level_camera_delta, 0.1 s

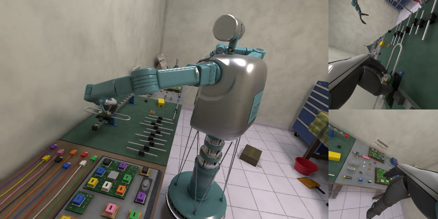R 371 291 1471, 0 100 0, -75 0 66, 96, tips 15 -12 123, 21 106 124, 4 106 125. L -253 472 842, -24 91 33, -54 15 -83, 34, tips 15 -23 125, 24 -71 125, 6 -71 125. Base. Camera 1376, 6 44 90, 99 -14 0

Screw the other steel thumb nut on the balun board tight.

R500500500500500500500 L497501502490488490499t500500500i500500500m500500500 B500500500
